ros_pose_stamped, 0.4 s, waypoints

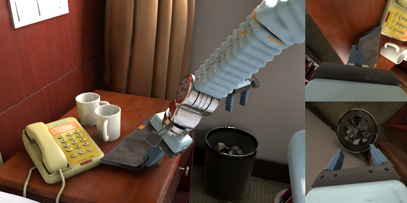R 381 -472 440, 0 -1 -100, 58 82 -1, 80. L 554 135 556, 48 -7 -88, 76 -46 45, 3. Camera 364 702 1007, 28 -85 -44, -95 -32 1
right_pose: {position: {x: 0.3808, y: -0.4717, z: 0.4400}, orientation: {x: -0.303, y: -0.953, z: 0.003, w: 0.001}}
right_gripper: {position: 0.0798}
left_pose: {position: {x: 0.5544, y: 0.1353, z: 0.5557}, orientation: {x: 0.833, y: 0.494, z: 0.193, w: 0.155}}
left_gripper: {position: 0.0033}

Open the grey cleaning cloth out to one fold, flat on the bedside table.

right_pose: {position: {x: 0.3808, y: -0.4719, z: 0.4399}, orientation: {x: -0.303, y: -0.953, z: 0.003, w: 0.001}}
left_pose: {position: {x: 0.5413, y: 0.1517, z: 0.5443}, orientation: {x: 0.750, y: 0.608, z: 0.187, w: 0.179}}
left_gripper: {position: 0.0011}
